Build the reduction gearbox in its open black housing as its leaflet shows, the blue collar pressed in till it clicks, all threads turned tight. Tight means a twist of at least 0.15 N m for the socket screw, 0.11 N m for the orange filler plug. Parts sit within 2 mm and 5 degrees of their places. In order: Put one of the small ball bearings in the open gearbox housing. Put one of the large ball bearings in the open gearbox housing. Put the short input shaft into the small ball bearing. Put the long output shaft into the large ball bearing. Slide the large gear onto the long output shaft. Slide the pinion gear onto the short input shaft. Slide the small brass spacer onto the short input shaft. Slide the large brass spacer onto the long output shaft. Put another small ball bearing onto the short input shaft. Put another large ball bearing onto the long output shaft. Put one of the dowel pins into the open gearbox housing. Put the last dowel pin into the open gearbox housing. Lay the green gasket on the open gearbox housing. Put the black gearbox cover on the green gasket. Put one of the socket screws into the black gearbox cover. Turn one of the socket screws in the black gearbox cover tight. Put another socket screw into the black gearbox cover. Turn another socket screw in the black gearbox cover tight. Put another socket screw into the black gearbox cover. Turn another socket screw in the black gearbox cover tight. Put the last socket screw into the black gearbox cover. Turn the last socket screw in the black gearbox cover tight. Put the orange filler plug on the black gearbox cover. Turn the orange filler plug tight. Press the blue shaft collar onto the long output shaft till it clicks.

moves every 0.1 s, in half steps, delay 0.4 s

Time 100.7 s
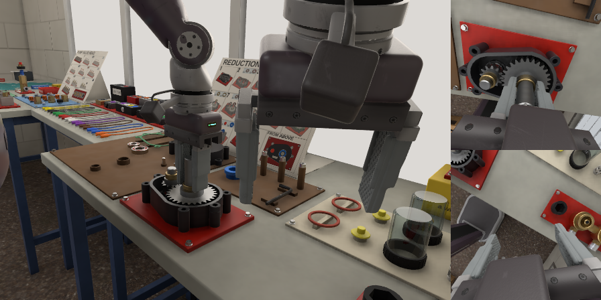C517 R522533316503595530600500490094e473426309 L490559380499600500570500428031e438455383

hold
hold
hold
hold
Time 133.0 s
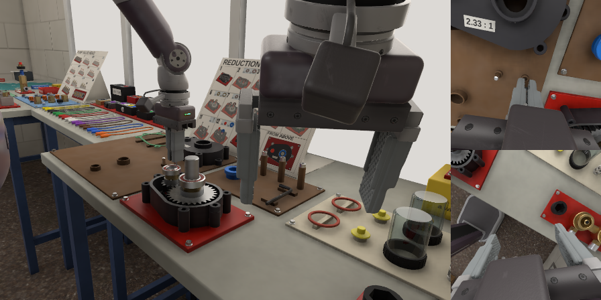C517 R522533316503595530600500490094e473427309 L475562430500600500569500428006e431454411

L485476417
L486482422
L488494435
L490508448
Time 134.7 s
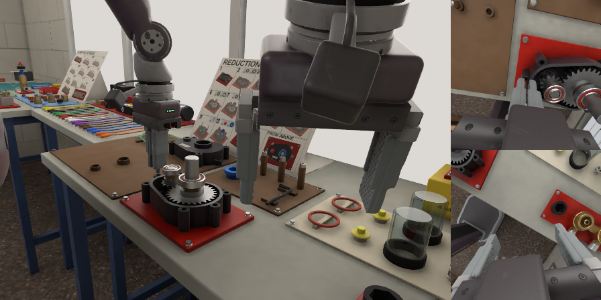C517 R522533316503595530600500490094e473427309 L471558400499600500569500428007e429445394

hold
hold
L497502500
L497500500500500500510
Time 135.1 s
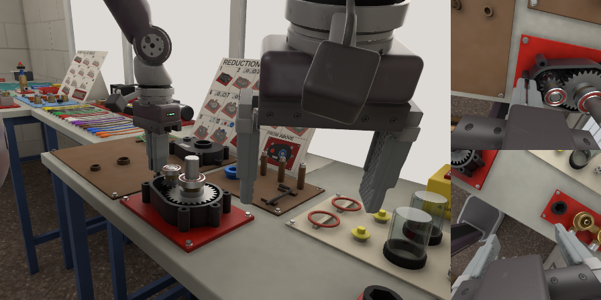C517 R522533316503595530600500490094e473426309 L471559400500600499570499428007e430446394

L497498500
hold
hold
L496496501
L496486501
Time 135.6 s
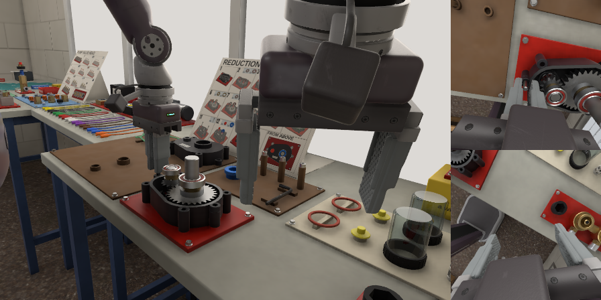C517 R522533316503595530600500490094e473427309 L472559400500600499570500428017e430446394

L496478501
L497484500
hold
L498498501
L498498501500500500483
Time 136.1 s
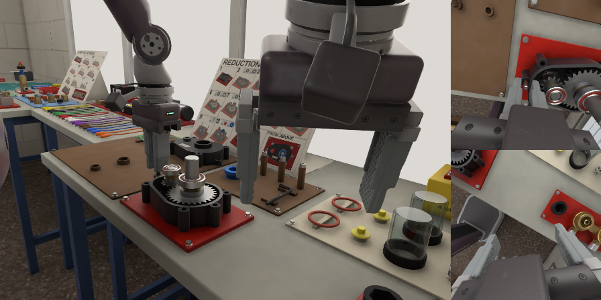C517 R522533316503595530600500490094e473427309 L471557400500600499570499428017e428444394

hold
hold
hold
L497500500
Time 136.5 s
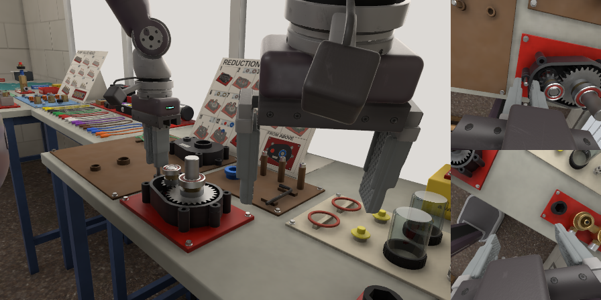C517 R522533316503595530600500490094e473427309 L471556400500600499570499428017e428444394

L497506500
L496512501
L496514501
L496518501
L494522499
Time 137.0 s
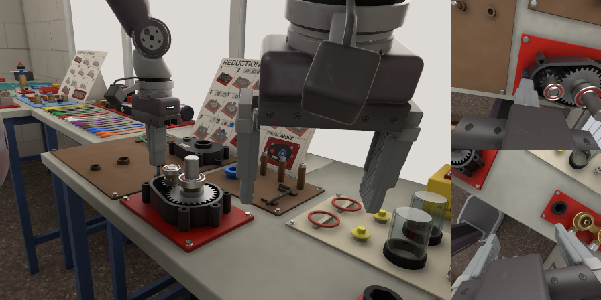C517 R522533316503595530600500490094e473427309 L471556400500600499570500428000e428444394

L493524500
hold
hold
hold
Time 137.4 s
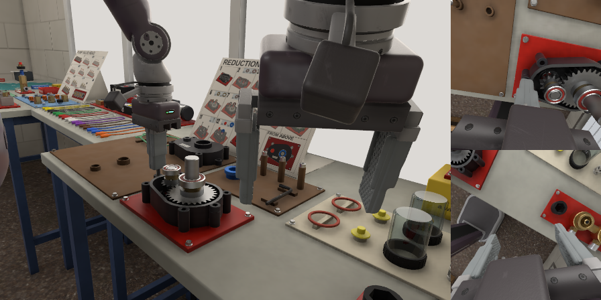C517 R522533316503595530600500490094e473426309 L471558400501600499570499428000e429446394

L494508502
L497496502
L496482505
L492470513
L478476535
